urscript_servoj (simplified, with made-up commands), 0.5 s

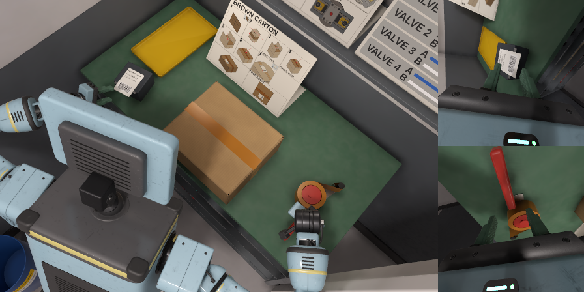R joints 115 108 -85 125 80 -77 -140, 359 -539 972, 32 -12 -94, 36 93 1, 60. L joints 106 83 -84 133 52 -40 -37, 507 294 1004, 75 -33 -57, -58 7 -81, 40. Torso joints 413. Base. Camera 11 -318 2199, 36 11 -93, 38 -93 3
right: servoj([2.0101, 1.8768, -1.4853, 2.1832, 1.3983, -1.3490, -2.4410])
right: rq_move(116)
left: servoj([1.8489, 1.4528, -1.4717, 2.3244, 0.9071, -0.7035, -0.6536])
left: rq_move(162)
set_torso([0.413])
set_base([0.000, 0.000, 0.0000])

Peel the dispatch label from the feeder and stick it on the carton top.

right: servoj([2.0091, 1.8768, -1.4848, 2.1829, 1.3983, -1.3490, -2.4411])
left: servoj([1.7691, 1.4063, -1.5023, 2.2428, 0.8054, -0.6195, -0.6316])
